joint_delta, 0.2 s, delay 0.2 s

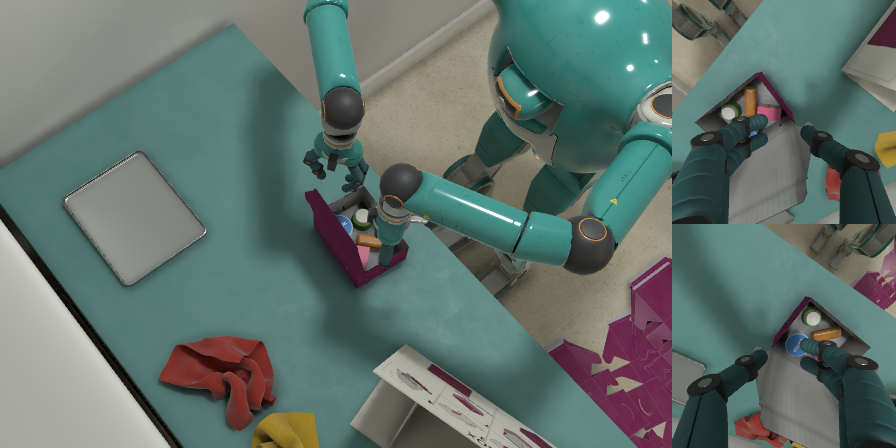R joints 107 47 -70 86 94 -93 -64, 540 -86 173, 3 1 -100, -60 80 -1, 35, tips 0 -27 145, 12 25 146, -12 26 147. L joints 113 47 -80 83 99 -88 -71, 549 81 174, 4 0 -100, 66 75 2, 35, tips 0 27 146, 12 -26 147, -12 -26 147. Torso joints 436. Base. Camera 1033 500 1624, -27 -32 -91, -81 59 4

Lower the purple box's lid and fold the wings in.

R499500500497501499497501t500500500i500500501m500500500 L497494501493497499477499t500500500i500500500m500500500 B500500500
